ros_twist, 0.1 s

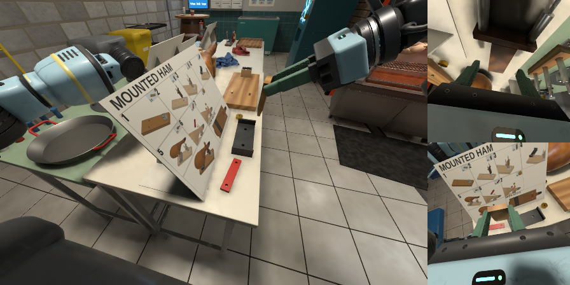R 526 -25 254, 14 80 -58, 98 -17 0, 39. L 710 373 68, 53 0 -85, 1 100 1, 80. Base. Head 14 45. Camera 220 20 373, 69 17 -70, 25 -97 0

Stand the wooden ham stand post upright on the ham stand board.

right_twist: {linear: {x: 0.000, y: 0.000, z: 0.000}, angular: {x: 0.00, y: 0.00, z: 0.00}}
right_gripper: {position: 0.029}
left_twist: {linear: {x: 0.033, y: -0.002, z: -0.112}, angular: {x: 0.00, y: 0.00, z: 0.00}}
left_gripper: {position: 0.080}
cmd_vel: {linear: {x: 0.000, y: 0.000}, angular: {z: 0.00}}
head: {pan: 0.00, tilt: 0.00}
